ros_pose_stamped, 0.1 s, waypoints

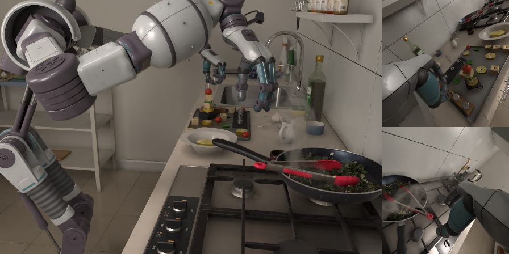R 627 -656 269, -3 -2 -100, 25 -97 1, 76, tips 21 10 153, 30 106 155, 5 106 155. L 712 152 131, 2 -11 -99, -68 72 -9, 0, tips 24 -47 133, 28 -67 135, 9 -54 81. Base. Camera 355 -1470 480, 14 94 -32, 99 -15 0
right_pose: {position: {x: 0.6269, y: -0.6555, z: 0.2695}, orientation: {x: 0.992, y: 0.124, z: -0.015, w: 0.006}}
right_gripper: {position: 0.0763}
right_thumb: {thumb_x: 0.0215, thumb_y: 0.0096, thumb_z: 0.1533}
right_index: {index_x: 0.0296, index_y: 0.1061, index_z: 0.1547}
right_middle: {middle_x: 0.0053, middle_y: 0.1065, middle_z: 0.1545}
left_pose: {position: {x: 0.7121, y: 0.1517, z: 0.1308}, orientation: {x: 0.368, y: -0.928, z: 0.054, w: 0.010}}
left_gripper: {position: 0.0000}
left_thumb: {thumb_x: 0.0243, thumb_y: -0.0473, thumb_z: 0.1326}
left_index: {index_x: 0.0281, index_y: -0.0669, index_z: 0.1349}
left_middle: {middle_x: 0.0088, middle_y: -0.0541, middle_z: 0.0811}
base: {forward: 0.0000, left: 0.0000, turn_left: 0.000}

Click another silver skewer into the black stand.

right_pose: {position: {x: 0.6273, y: -0.6553, z: 0.2692}, orientation: {x: 0.992, y: 0.125, z: -0.017, w: 0.006}}
right_thumb: {thumb_x: 0.0215, thumb_y: 0.0097, thumb_z: 0.1533}
right_index: {index_x: 0.0299, index_y: 0.1067, index_z: 0.1547}
right_middle: {middle_x: 0.0054, middle_y: 0.1057, middle_z: 0.1547}
left_pose: {position: {x: 0.7202, y: 0.1390, z: 0.1481}, orientation: {x: 0.367, y: -0.929, z: 0.051, w: 0.005}}
left_thumb: {thumb_x: 0.0250, thumb_y: -0.0503, thumb_z: 0.1314}
left_index: {index_x: 0.0286, index_y: -0.0633, index_z: 0.1331}
left_middle: {middle_x: 0.0088, middle_y: -0.0546, middle_z: 0.0794}
base: {forward: 0.0004, left: -0.0001, turn_left: 0.000}
